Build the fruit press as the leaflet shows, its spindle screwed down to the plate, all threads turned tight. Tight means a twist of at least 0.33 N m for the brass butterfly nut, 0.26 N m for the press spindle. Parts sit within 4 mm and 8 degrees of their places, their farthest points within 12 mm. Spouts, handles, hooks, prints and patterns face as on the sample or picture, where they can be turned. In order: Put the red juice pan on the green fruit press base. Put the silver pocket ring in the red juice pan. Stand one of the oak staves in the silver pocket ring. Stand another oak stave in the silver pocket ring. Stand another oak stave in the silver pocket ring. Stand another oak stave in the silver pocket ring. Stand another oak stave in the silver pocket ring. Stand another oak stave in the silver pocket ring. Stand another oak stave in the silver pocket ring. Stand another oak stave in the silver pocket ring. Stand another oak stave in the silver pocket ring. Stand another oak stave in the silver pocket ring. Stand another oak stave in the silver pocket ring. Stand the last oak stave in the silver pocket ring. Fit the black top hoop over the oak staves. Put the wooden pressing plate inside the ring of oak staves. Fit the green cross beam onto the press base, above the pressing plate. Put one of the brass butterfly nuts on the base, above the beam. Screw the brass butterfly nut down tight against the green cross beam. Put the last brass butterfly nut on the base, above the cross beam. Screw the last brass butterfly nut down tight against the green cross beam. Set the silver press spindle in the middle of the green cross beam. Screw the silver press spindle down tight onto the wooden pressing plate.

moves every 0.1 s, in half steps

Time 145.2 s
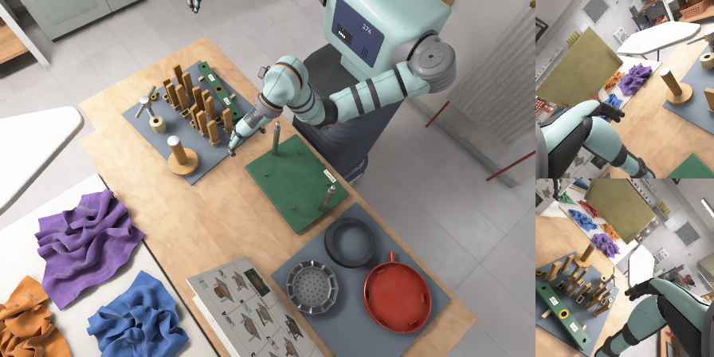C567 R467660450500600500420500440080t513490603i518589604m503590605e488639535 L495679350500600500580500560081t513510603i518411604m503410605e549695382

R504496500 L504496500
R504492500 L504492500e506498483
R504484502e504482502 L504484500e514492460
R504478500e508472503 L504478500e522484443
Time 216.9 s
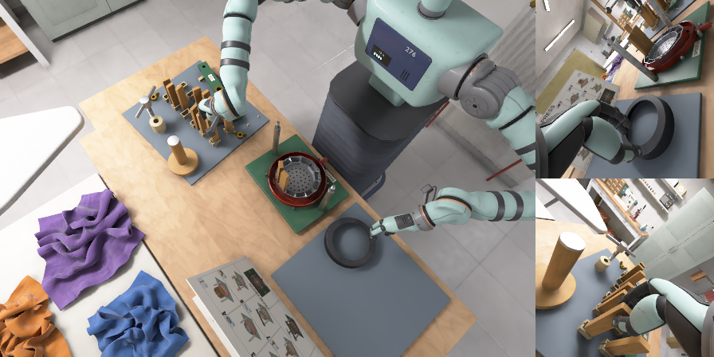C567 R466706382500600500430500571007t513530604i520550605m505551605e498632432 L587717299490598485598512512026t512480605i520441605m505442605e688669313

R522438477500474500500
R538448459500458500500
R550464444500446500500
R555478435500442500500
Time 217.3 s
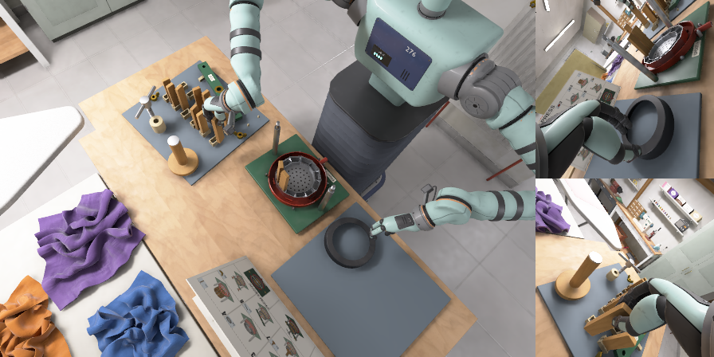C567 R472696375500600500415500552007t513530604i520550605m505551605e500626432 L587717299490598485598512512026t512480605i520441605m505442605e688669313

R557486433500442500500
R557488435500442500500
R559490435500440500500
R559492435498440498500
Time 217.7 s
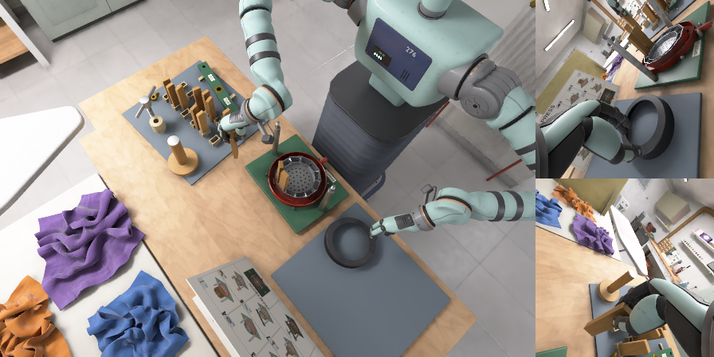C567 R485693359499600501400499510007t513530604i520550605m505551605e501627428 L587717299490598485598512512026t512480605i520441605m505442605e687669313

R559492435498442498500
R561492433498442500500
R563492432498440500500
R563494434500440498500
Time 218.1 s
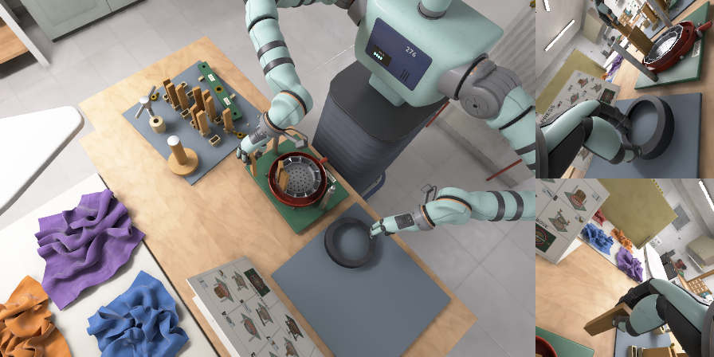C567 R500691342499600500409499460007t513530604i520550605m505551605e503632423 L587717299490598485598512512026t512480605i520441605m505442605e687669313

R567496436500442498500
R576500445498442498500
R582504460498442498500
R576514491498446498500
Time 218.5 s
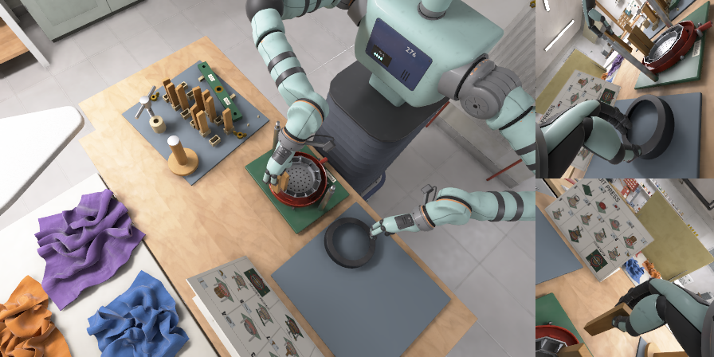C567 R516692329499600501435500424007t513530604i520550605m505551605e505637417 L587717299490598485598512512026t512480605i520441605m505442605e687669313

R564526517498452500500
R541534521500468498500
R518536516500484498500
R505522509500494498500
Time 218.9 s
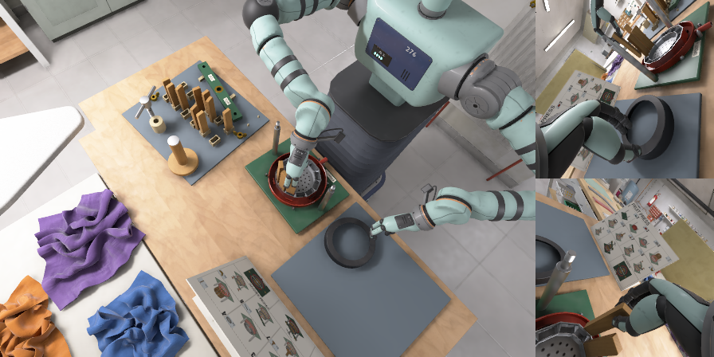C567 R526699332499600500456500410007t513530604i520550605m505551605e503643419 L587717299490598485598512512026t512480605i520441605m505442605e687669313

hold
R500498502
hold
Rt501510497i498493498m500494497
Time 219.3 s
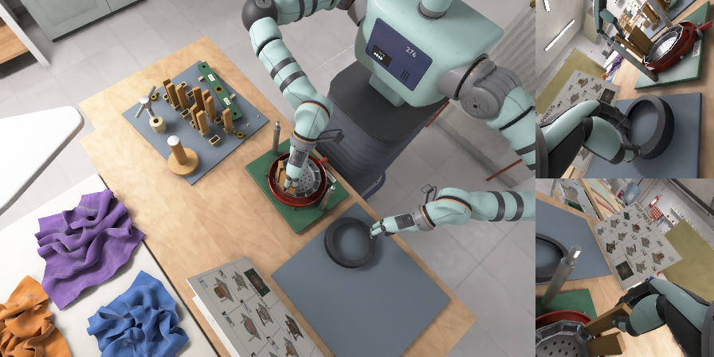C567 R526700332500600500457500410007t513530604i520550605m505551605e502644419 L587717299490598485598512512026t512480605i520441605m505442605e687669313

hold
hold
R503500512494502503500
R508506519491504505500
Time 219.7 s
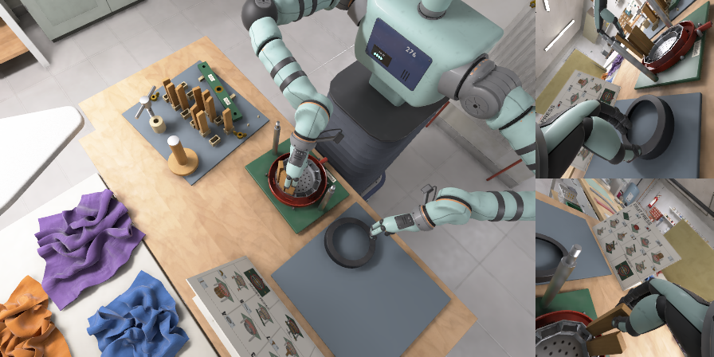C567 R526700332499600498456498410007t512530605i519549605m505550605e502644420 L587717299490598485598512512026t512480605i520441605m505442605e687669313

R506514515493504505500
R503520508
R500524504
R500524502
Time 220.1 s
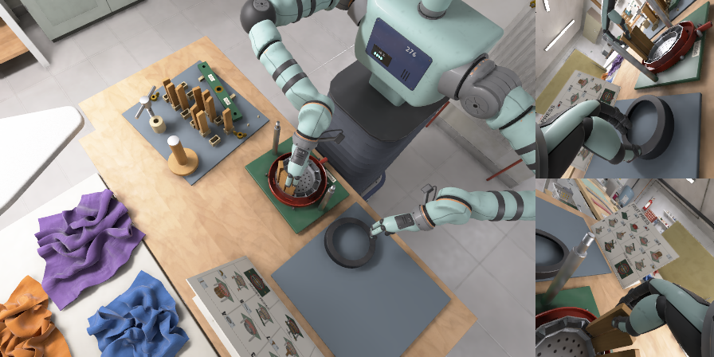C567 R527704334497600495455494411007t512530605i519549605m505550605e501647420 L587717299490598485598512512026t512480605i520441605m505442605e687669313

R500526504m500496499
R498526504
R498516504
hold
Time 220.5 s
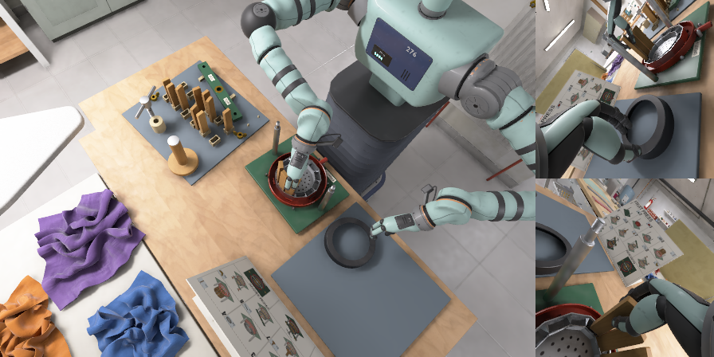C567 R527709334497600495455494411007t513530604i519549605m505550605e501650420 L587717299490598485598512512026t512480605i520441605m505442605e687669313

hold
R500488502
R498474500500500498500
R493468495497500490500
